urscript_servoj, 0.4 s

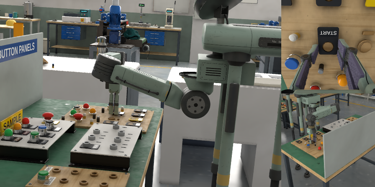R joints -6 107 90 98 73 87 88, 594 -362 26, 0 0 -100, -1 100 0, 43. Torso joints 618. Base. Camera 253 1642 532, 11 -97 -20, -99 -12 6
servoj([-0.0997, 1.8676, 1.5783, 1.7126, 1.2782, 1.5198, 1.5294])
rq_move(163)
set_torso([0.618])
set_base([0.000, 0.000, 0.0000])

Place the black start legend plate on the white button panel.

servoj([-0.1708, 1.9066, 1.5159, 1.7609, 1.2308, 1.5566, 1.5369])
rq_move(183)
set_base([0.000, 0.000, 0.0001])
